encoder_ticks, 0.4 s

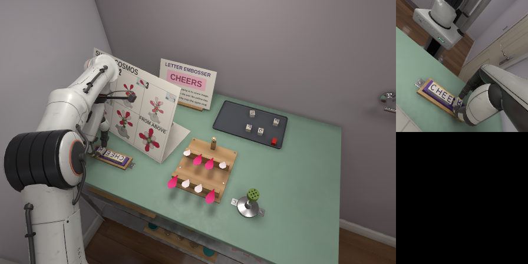R joints -28 42 68 -21 125 162, 511 329 930, 0 11 -99, -100 2 0, 9, tips 22 44 176, 22 87 179, 10 63 92, -14 60 82, -31 59 74. Torso joints 470. Base. Camera 194 -188 1634, 58 23 -78, 37 -93 0
1724,2523,2827,1810,3465,3889,9,22,44,176,22,87,179,10,63,92,-14,60,82,-31,59,74,470,0,0,2048

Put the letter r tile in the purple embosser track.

1725,2523,2831,1817,3454,3892,0,22,52,175,23,80,177,9,63,92,-14,60,81,-30,59,74,470,0,0,2048
